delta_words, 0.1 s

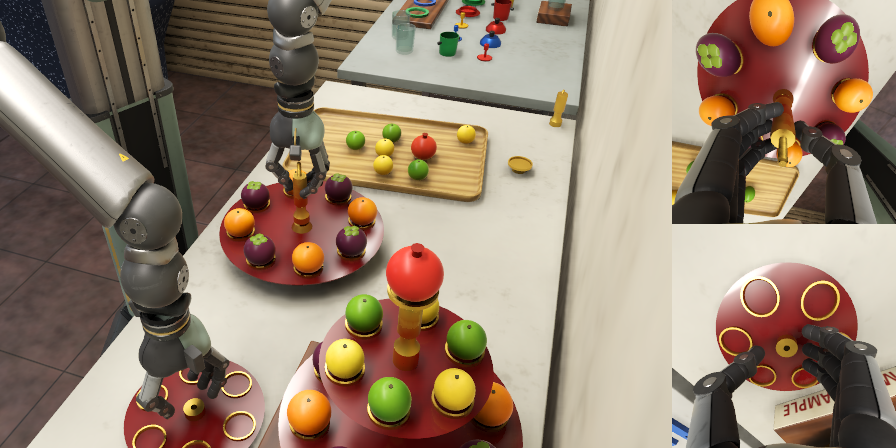R -215 739 528, 0 100 0, 67 0 75, 43, tips 0 -32 145, 23 29 146, 0 29 146, -23 29 146. L -67 641 906, 0 100 0, -100 0 5, 20, tips 0 19 145, 23 -10 145, 0 -19 147, -23 -10 145. Base. Camera 1585, 0 63 78, 100 0 0

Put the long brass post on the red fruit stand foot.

R right 0 tipaway 0 close 1t500500500i500500500m500500500r500500500 L right 1 down 2 away 1 cw 20 close 14t500500499i500500500m500502499r500499500 B500500500
